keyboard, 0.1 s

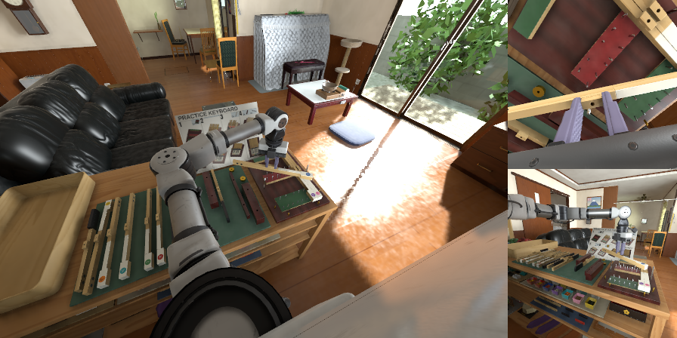R 77 523 529, 0 100 -1, 97 0 -25, 28. Base. Camera 667, 0 72 69, 100 0 0

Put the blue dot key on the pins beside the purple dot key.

> d12 f1 w5 e7 x28
